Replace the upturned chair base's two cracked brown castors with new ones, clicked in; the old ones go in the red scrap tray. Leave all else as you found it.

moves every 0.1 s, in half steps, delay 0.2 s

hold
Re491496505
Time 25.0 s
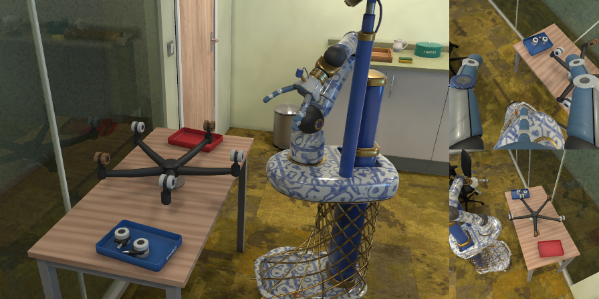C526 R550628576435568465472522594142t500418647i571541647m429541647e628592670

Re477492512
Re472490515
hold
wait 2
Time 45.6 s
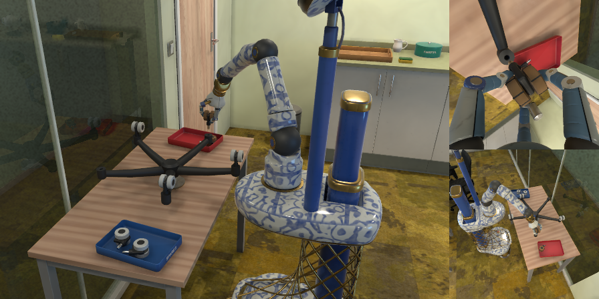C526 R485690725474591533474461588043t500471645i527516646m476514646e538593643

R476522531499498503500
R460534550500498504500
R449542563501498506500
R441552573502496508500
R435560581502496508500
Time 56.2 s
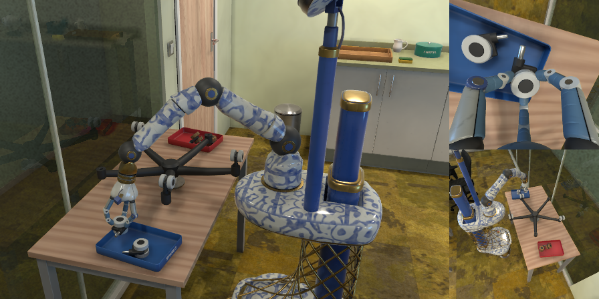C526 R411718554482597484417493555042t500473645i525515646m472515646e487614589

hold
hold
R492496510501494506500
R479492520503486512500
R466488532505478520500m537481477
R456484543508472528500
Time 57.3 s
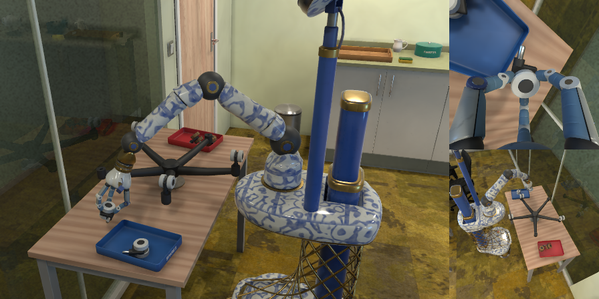C526 R398711566460590484410465526042t500473645i525515646m473516646e489611597

R460480566529468536500
R466478567531470535500
R469478565532472534500
R471478569535474535500
R476478568538474533500
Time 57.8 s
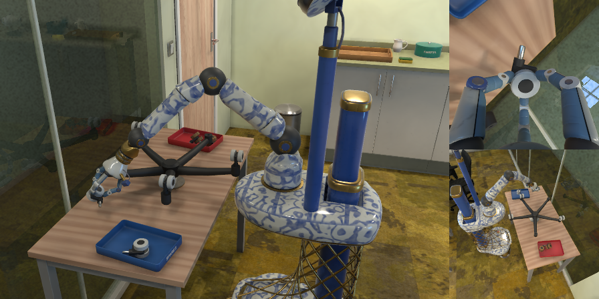C526 R386705584436576488426435485042t500473645i525515646m473516646e490609604

R483478569539476530500
R487476571540480532500
R489472572542482531500
R494470571545484529500
R499472573547486528500
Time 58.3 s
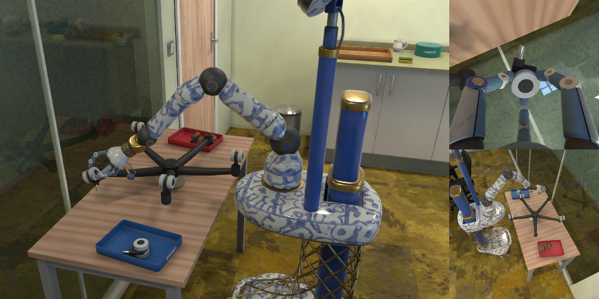C526 R379699604418556494456430444042t500473645i525515646m473516646e491608598

R503472571547488528500
R506478564547490528500
R507484554546492526500
R507498538540494520500
R504512523533496515500
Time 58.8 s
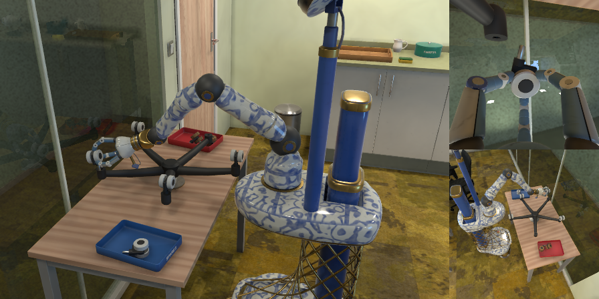C526 R379691623406534501483454413042t500473645i525515646m473516646e488612592

R502522511521498511500
R501524502509500507500
R503516501
Rt500527487i463480476
R500500500
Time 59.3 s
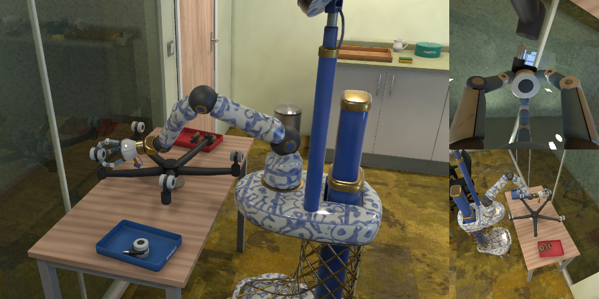C526 R380693628402521504491476403042t500473645i525515646m473516646e483621588

hold
hold
R498502497
R494506494499500498500
R495510496
R499514498
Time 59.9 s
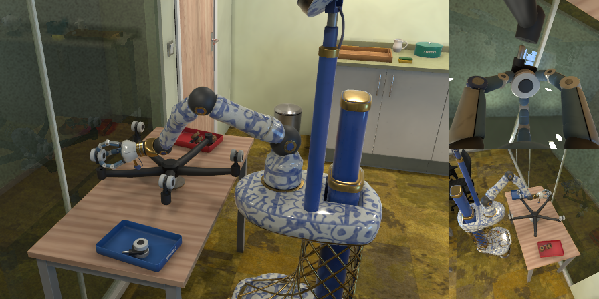C526 R380695628402521504491476403042t500473646i525515646m473516646e482622588

R500520500
R500524500
R500524500
R500526500
R500526500
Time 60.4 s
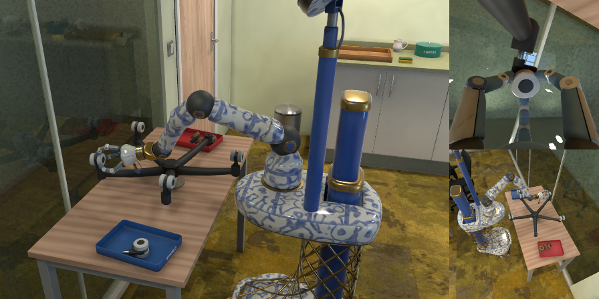C526 R379699628402522504491475404042t500473646i525515646m473516646e480625588

R500528500
R500536500
R497540499t500527486i466478477m538478478
R497536499
R497532499
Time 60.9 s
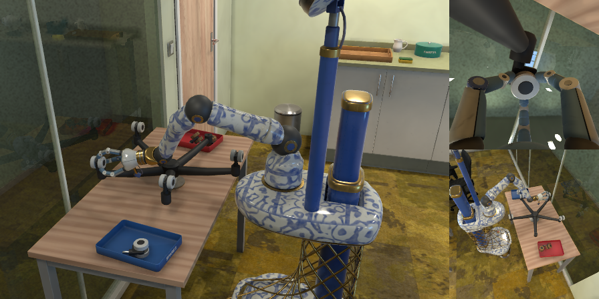C526 R379704628402519504491476403042t500476645i520517645m468518646e478630588

hold
Rt500523487m544478476
R497528499
R497518499
R497506499
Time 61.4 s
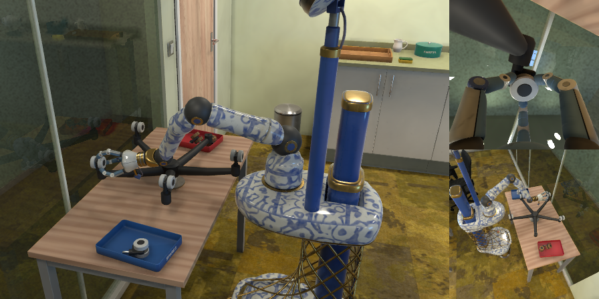C526 R379704628402518504492476403041t500477644i517516645m465517647e478631588

R498496501
R498490501
hold
R498492501t500525487i469479477m540479478
hold
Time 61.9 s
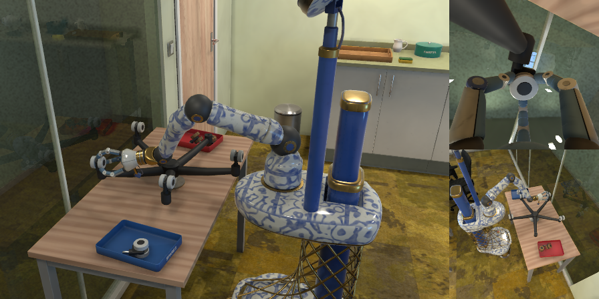C526 R379703627402521504491475404041t500475644i520515645m467516646e479628588

hold
Rt500514495i483489491m522489493
Rt500499500i499500500m501500500
R501492502i501500500m499500500
Rt500499500i500501500m499501500
R503494501t500499499i500500499m498501500
R505496501t500498499i500501499m497501500
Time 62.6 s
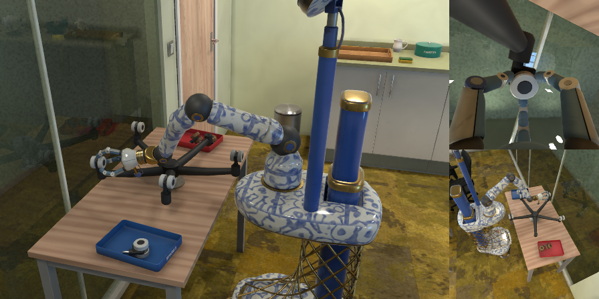C526 R380703627402522504491475404046t500472645i523516646m467517646e479628588

R518494499t500489500i510505499m493505500
R531492498499500498500t500483501i517508499m489508500
R538490493492504495500t500484502i518508500
R534494487484508489500i510504500m495504500
R517502466474514480500i503501501m500501500
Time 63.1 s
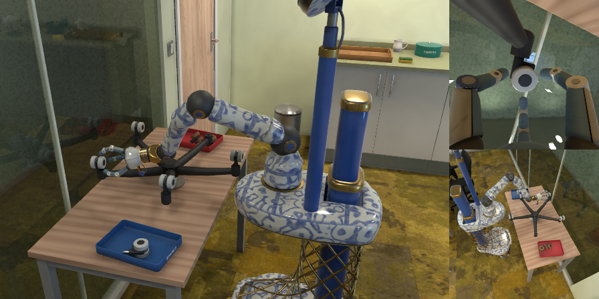C526 R384701627403523504490474404071t500459645i536522646m458522646e481625588

R501512443465518472500m503500500
R498518419461520465500t500499500
R502520403458520462500
R515518393460518461500
R527516390462516460500
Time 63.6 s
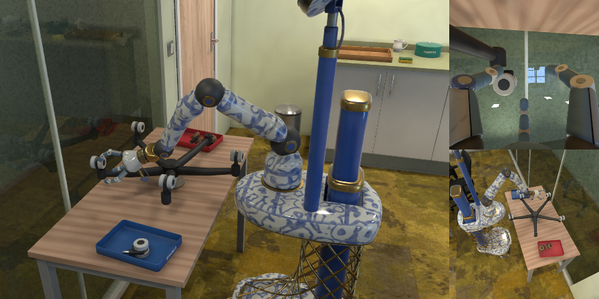C526 R388704613412546509467452419080t500452646i542524647m458525646e488613584

R539514390465514461500
R547514392469514460500
R557512396473512463500
R560510398477508465500
R565508403479506466500
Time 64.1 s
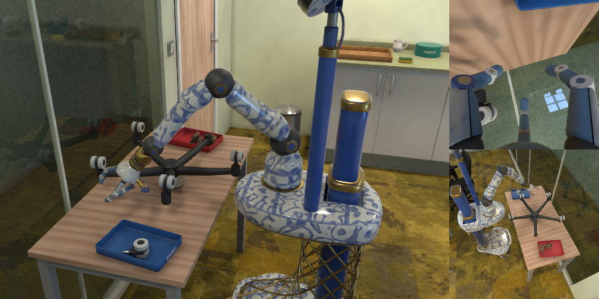C526 R400710580438578500434448446080t500452646i542524647m458524646e497603582

R572506406480506467500
R576506410483506468500
R578506413485504467500
R575508420488502468500
R568510431489502469500
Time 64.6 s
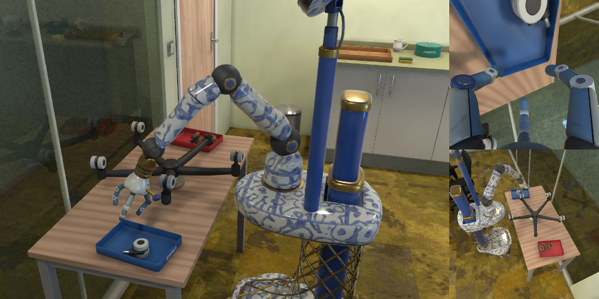C526 R420712553463592489417462459080t500452646i542524647m458524646e502600579

R550520447491500473500
R528530465493500476500
R507536480495500484500
R497536490
R496522498
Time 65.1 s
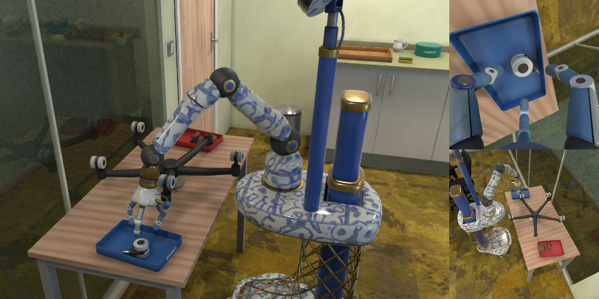C526 R432717540484597482410478462080t500452646i542524647m458524646e500602578

hold
hold
hold
R500512500500502500500t500503500i498498500m502498500
R500526500498504501500t500505500i496497500m504497500
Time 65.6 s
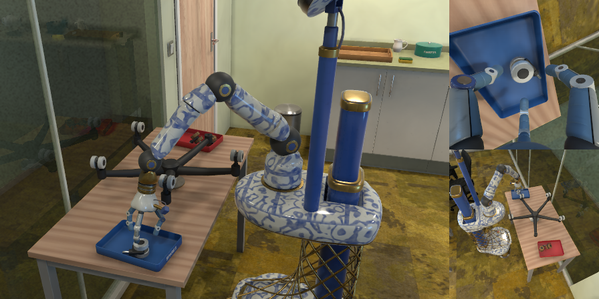C526 R432721540485597482410479462080t500452646i542524647m458524646e497606577

R499534498i496497500m504497500
R498536497500502500500t500505500i496498500m504498500
R497530495t500505500i495498500m504498500
R497522495t500505500i495498500m504498500
R499512498t500505500i495497500m504498500
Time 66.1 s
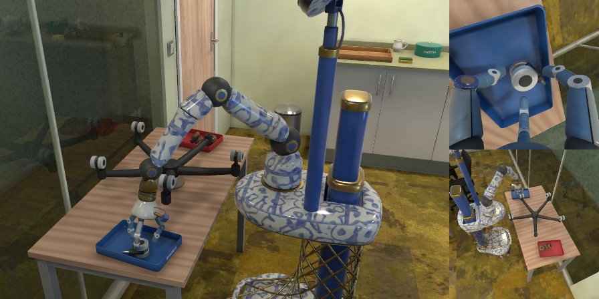C526 R431729539484597482409479464068t500459646i537521647m463521646e493611576

Rt500505500i495497500m504498500
Rt500505500i495497500m504498500
Rt500505500i495497500m504498500
Rt500505500i495497500m504498500
Rt500505500i495497500m504497500
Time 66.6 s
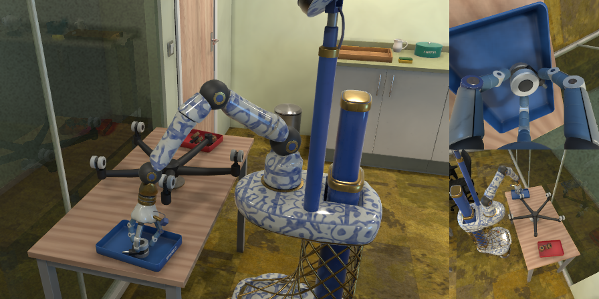C526 R431731538484597482409478464054t500466646i530518647m468519647e492612575

Rt500505500i495497500m504497500
Rt500499500i499499499m504498500
Rt500505498i493495497m506497498
Rt500518493i478487489m521488491
Rt500529487i466480479m532481481
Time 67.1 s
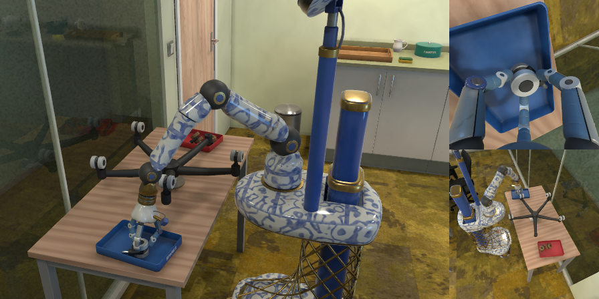C526 R431731538484597482409478464046t500469647i527516647m472516647e492612575

Rt500531484i463479475m536479477
R498496501
R498486501i464479476
R500470500t500529485
R502454499
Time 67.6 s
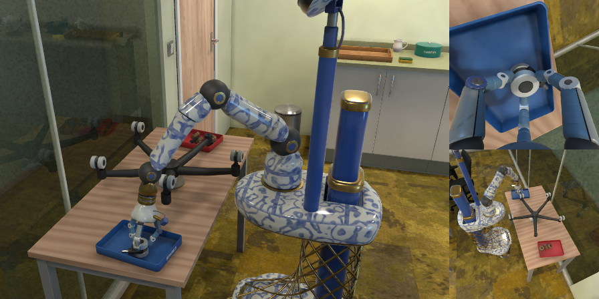C526 R431730538484597482409479464042t500472646i524515646m473515646e492612575

R502444499
R500448500
R500458500
R500476500
hold
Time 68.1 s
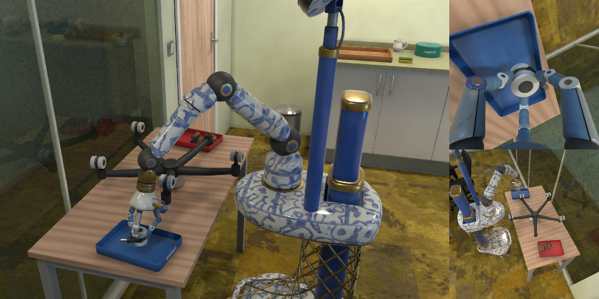C526 R431717538484597482409478464042t500472646i524515646m473515646e498604577

hold
R504492519
R509478534
R511452542
R511426542
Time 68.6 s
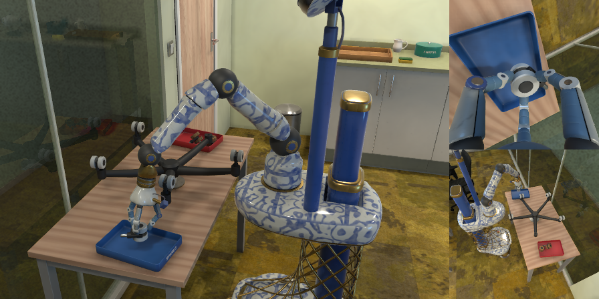C526 R431715541484597482409478464042t500472646i524515646m473515646e499603578

R510406543
R512396547500500500500
R515402561
R519414578
R522434594i465478476m537480476
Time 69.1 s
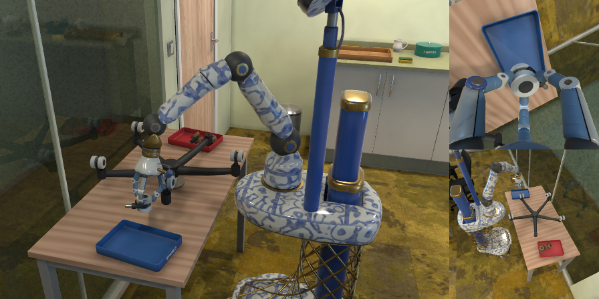C526 R435692554483597481409478464042t500472646i524515646m473515646e511592587

R523452605
R526466613
R527474615502500499500
R525482616505498497500
R527488615512494493500
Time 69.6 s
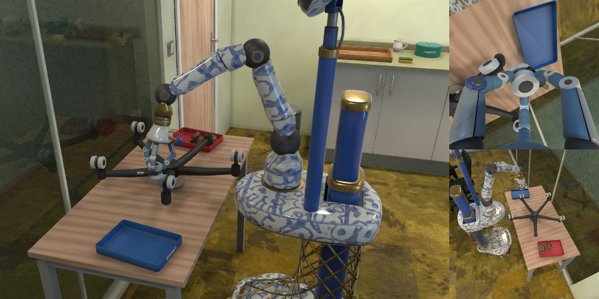C526 R442677581484597481409478465042t500472646i524514646m474516646e525584597

R525490616518490487500
R525492616522486482500
R525498616529482478500
R524500614533480473500
R521500613534478470500
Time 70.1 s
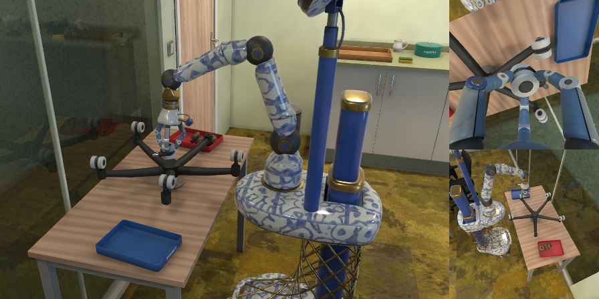C526 R450674613495600494411493454042t500472646i524514646m474516646e528583603

R522502615536478467500
R524504614538478463500m536479476
R523504612538476458500
R522506610537476457500
R521508609536478455500
